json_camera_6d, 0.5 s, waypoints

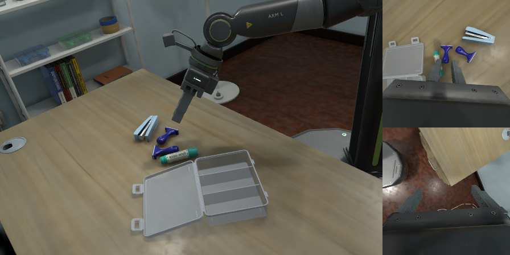R -109 -469 1071, -3 96 28, -96 5 -27, 110. L -29 -30 794, -42 82 38, 8 -39 92, 22. Camera 515, -14 -82 -56
{"right": {"position": [-0.109, -0.469, 1.071], "rotation": [0.271, 0.281, -0.921, -0.962, 0.045, -0.270], "gripper": 0.110}, "left": {"position": [-0.029, -0.030, 0.794], "rotation": [-0.904, -0.416, -0.102, 0.075, -0.390, 0.918], "gripper": 0.022}}

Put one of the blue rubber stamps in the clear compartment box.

{"right": {"position": [-0.108, -0.464, 1.074], "rotation": [0.271, 0.281, -0.921, -0.962, 0.044, -0.270], "gripper": 0.110}, "left": {"position": [-0.028, -0.025, 0.797], "rotation": [-0.904, -0.416, -0.102, 0.075, -0.389, 0.918], "gripper": 0.022}}
